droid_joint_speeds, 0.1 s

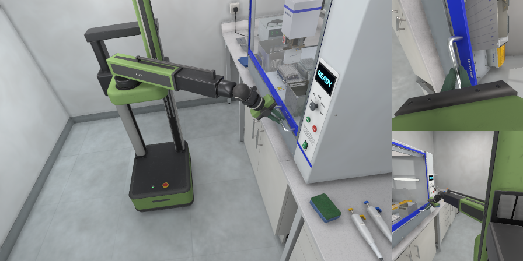R joints -53 190 31 -55 43, 473 754 33, 0 71 -70, 0 70 71, 14. Torso joints 712. Camera 1292 384 768, -74 -2 -67, 8 99 -12

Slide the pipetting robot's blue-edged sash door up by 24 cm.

[0.01, -0.014, 0.05, 0.03, -0.04, 1.00, 0.101]
